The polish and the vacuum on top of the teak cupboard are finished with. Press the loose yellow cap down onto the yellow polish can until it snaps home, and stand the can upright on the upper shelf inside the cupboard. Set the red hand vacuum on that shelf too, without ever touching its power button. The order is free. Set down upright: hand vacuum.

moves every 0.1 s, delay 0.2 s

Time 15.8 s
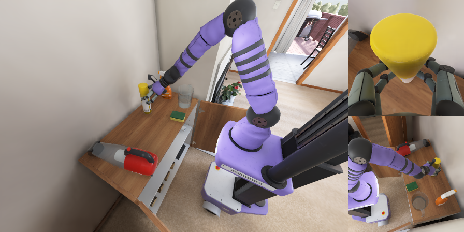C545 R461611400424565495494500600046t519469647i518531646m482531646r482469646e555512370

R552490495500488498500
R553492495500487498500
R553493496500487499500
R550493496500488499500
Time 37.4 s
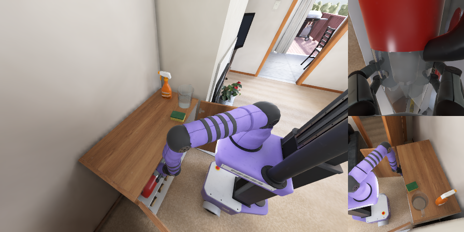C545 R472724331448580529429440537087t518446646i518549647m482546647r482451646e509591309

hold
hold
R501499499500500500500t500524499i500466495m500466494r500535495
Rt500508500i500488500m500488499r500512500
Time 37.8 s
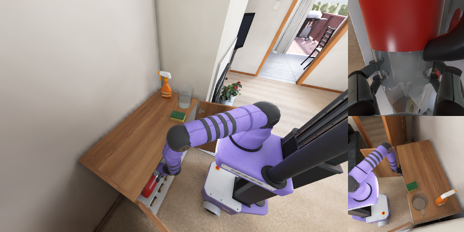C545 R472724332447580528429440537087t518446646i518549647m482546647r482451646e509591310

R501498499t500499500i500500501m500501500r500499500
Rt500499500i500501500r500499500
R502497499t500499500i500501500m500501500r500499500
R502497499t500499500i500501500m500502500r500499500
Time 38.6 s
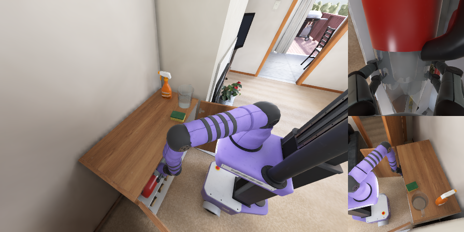C545 R473723331447580528429440537099t518440646i518555647m482553647r482444647e509590310

R515480493t500503501m500501500r500499500
R519478491r500502500
R523479488t500502500
R529482486
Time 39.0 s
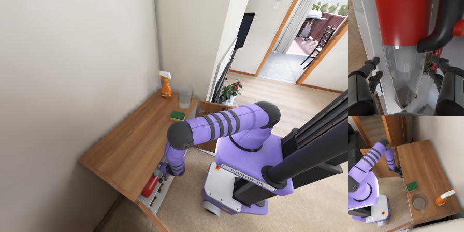C545 R477717328447580528429440537110t518436646i518562646m482562647r482436647e510583308

R535486483
R538489481
R536492481
R531494485
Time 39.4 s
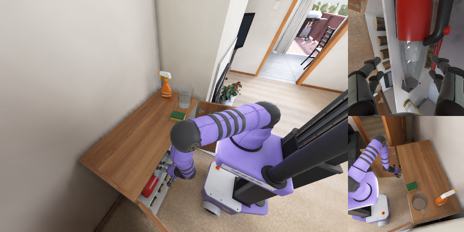C545 R492708321447580528429440537108t518438646i518562646m482562647r482438647e513576302

R521495490
R512497494
R506499497
hold
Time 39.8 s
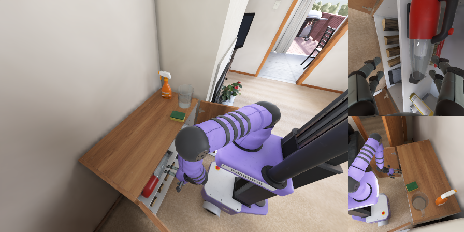C545 R503706315447580528429440537108t518438646i518562646m482562647r482438647e517575294

hold
hold
hold
hold
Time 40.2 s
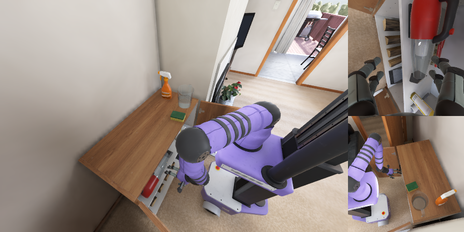C545 R504706314447580528429440537108t518438646i518562646m482562647r482438647e517575293

hold
hold
hold
hold
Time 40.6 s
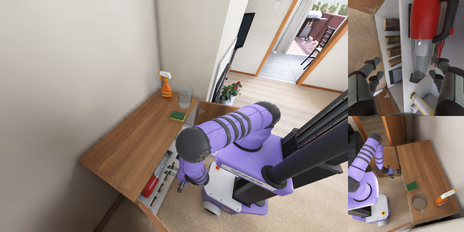C545 R504706314447580528429440537108t518438646i518562646m482562647r482438647e517575293

hold
hold
hold
hold
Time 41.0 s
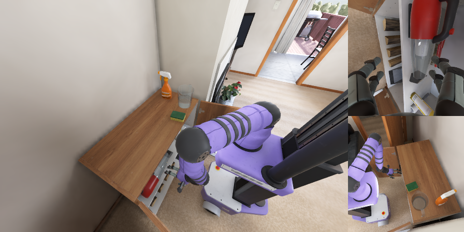C545 R504706314447580528429440537108t518438646i518562646m482562647r482438647e517575293

done
